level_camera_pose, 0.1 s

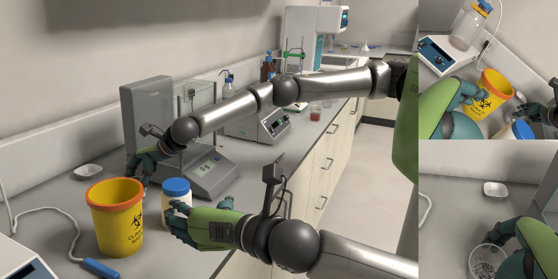R -207 476 828, -36 89 -28, -62 0 78, 46, tips 15 16 124, 24 76 125, 6 79 125, -10 43 56, -22 42 51. L -16 361 552, -18 27 95, 98 -1 19, 96, tips 15 11 123, 21 -100 126, 4 -105 125, -12 -105 122, -28 -103 103. Camera 1448, 0 38 92, 100 0 0
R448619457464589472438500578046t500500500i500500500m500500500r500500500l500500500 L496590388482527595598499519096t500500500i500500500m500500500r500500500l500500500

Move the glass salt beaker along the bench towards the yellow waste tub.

R448621457464589472438500578031t503529493i498485497m500484496 Lt500500499i500496498r500501500
